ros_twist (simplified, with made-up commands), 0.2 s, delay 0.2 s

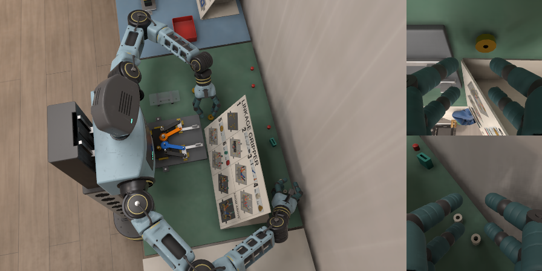R 601 -214 72, 48 70 -53, 83 -56 0, 22, tips 19 -19 131, 19 19 131, -19 19 131, -19 -19 131. L 358 150 63, -1 -57 -82, 100 -1 0, 31, tips 19 23 132, 19 -24 131, -19 -24 131, -19 24 131. Base. Camera 251 -460 1371, 5 36 -93, 98 -18 -2

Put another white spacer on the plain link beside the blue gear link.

right_twist: {linear: {x: 0.002, y: -0.005, z: -0.064}, angular: {x: 0.00, y: 0.00, z: 0.00}}
right_gripper: {position: 0.022}
right_thumb: {thumb_x: 0.000, thumb_y: 0.000, thumb_z: 0.000}
right_index: {index_x: 0.000, index_y: 0.000, index_z: 0.000}
right_middle: {middle_x: 0.000, middle_y: 0.000, middle_z: 0.000}
right_ring: {ring_x: 0.000, ring_y: 0.000, ring_z: 0.000}
left_twist: {linear: {x: 0.000, y: 0.000, z: 0.000}, angular: {x: 0.00, y: 0.00, z: 0.00}}
left_gripper: {position: 0.031}
left_thumb: {thumb_x: 0.000, thumb_y: 0.000, thumb_z: 0.000}
left_index: {index_x: 0.000, index_y: 0.000, index_z: 0.000}
left_middle: {middle_x: 0.000, middle_y: 0.000, middle_z: 0.000}
left_ring: {ring_x: 0.000, ring_y: 0.000, ring_z: 0.000}
cmd_vel: {linear: {x: 0.000, y: 0.000}, angular: {z: 0.00}}
